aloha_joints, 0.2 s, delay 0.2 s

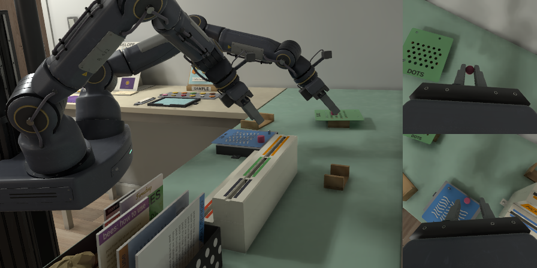R joints -8 50 33 98 91 -44 75, 547 53 109, 55 17 -82, 30 -95 0, 45. L joints 9 66 30 50 110 -41 34, 792 185 87, 63 1 -78, 2 -100 1, 19. Torso joints 476. Base. Camera 496 -1013 390, -9 95 -29, 99 8 -7
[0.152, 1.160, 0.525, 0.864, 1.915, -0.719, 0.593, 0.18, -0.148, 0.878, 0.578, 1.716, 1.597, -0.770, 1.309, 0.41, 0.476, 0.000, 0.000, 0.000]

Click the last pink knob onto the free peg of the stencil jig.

[0.157, 0.884, 0.420, 1.384, 1.759, -0.592, 0.974, 0.00, -0.057, 0.609, 0.626, 1.980, 1.669, -0.762, 1.384, 0.41, 0.476, 0.000, 0.000, 0.000]
